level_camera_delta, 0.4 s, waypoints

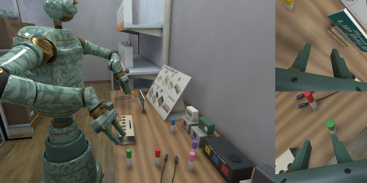R -74 398 569, 60 78 -15, -36 10 -93, 42. L -70 396 1091, 42 91 -7, 54 -31 -78, 42. Base. Camera 506, 0 33 94, 100 1 0

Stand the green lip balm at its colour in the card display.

R505500464485480484500 L501498555528525477500
